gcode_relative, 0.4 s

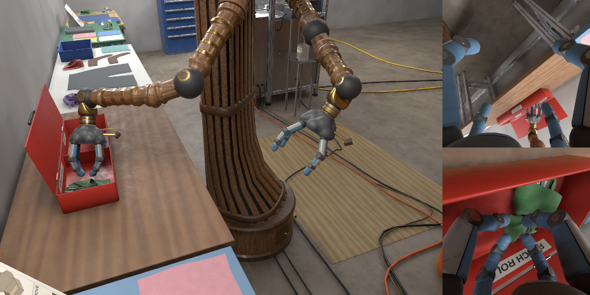R -304 -840 902, 22 -48 -85, -7 -87 48, 35, tips 0 -28 178, 27 0 178, 0 27 178, -27 0 177. L 406 -547 990, -44 -40 -81, 70 -72 -2, 160, tips 0 89 179, 90 0 179, 0 -90 179, -90 0 179. Base. Camera 643 -1505 1599, -41 76 -51, 89 46 -3

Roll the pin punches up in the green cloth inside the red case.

T1 G91 G1 X1.2 Y-0.2 Z-12.6 A0.0 B0.0 C0.0 S38.4
T2 G91 G1 X0.0 Y0.0 Z0.0 A0.0 B0.0 C0.0 S159.5
